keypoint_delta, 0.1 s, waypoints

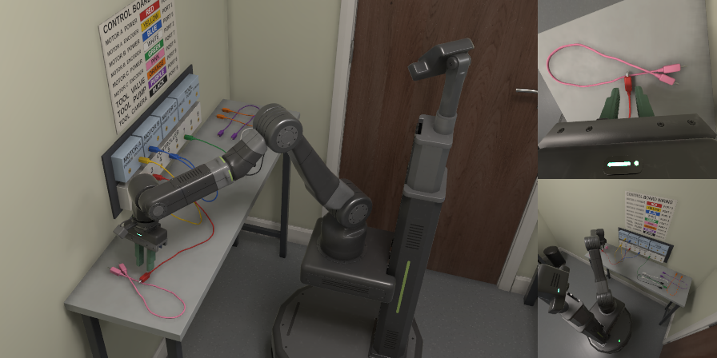R -318 1118 1093, -9 98 -16, -87 0 50, 25. Base. Camera 1177, 1 60 80, 100 -1 0

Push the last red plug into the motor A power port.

R508546515477487461477487461 B500500500
